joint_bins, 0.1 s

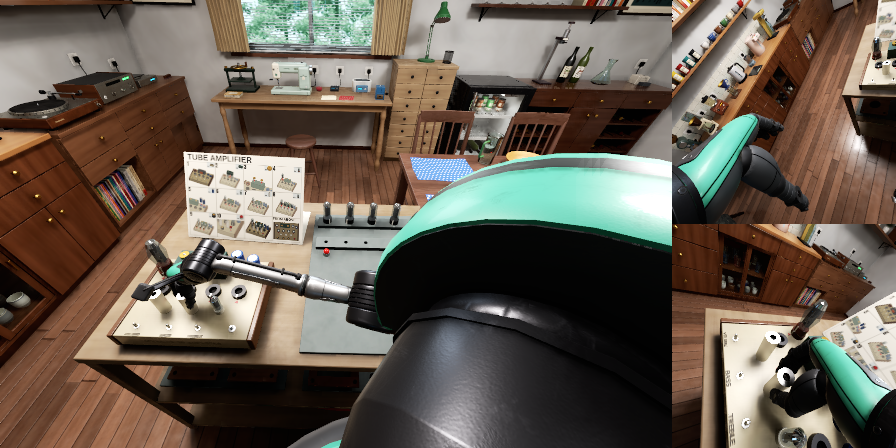R joints 26 18 -32 85 16 -59 35, 563 -103 102, 4 18 -98, 100 0 4, 19, tips 17 27 124, 23 62 125, 5 60 124, -10 43 56, -22 42 51. L joints 10 62 46 127 78 -116 17, 308 414 494, 0 0 -100, -100 0 0, 96, tips 15 12 123, 21 -106 124, 4 -106 125, -13 -107 122, -28 -104 102. Torso joints 373. Base. Head -50 40. Camera 61 -65 660, 47 -58 -66, -77 -64 2

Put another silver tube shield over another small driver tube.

128 128 128 130 128 127 129 52 128 128 128 128 130 128 128 130 128 128 128 128 128 128 128 128 127 129 129 128 127 128 255 128 128 128 128 128 128 128 128 128 128 128 128 128 128 128 128 128 128 128 128 128
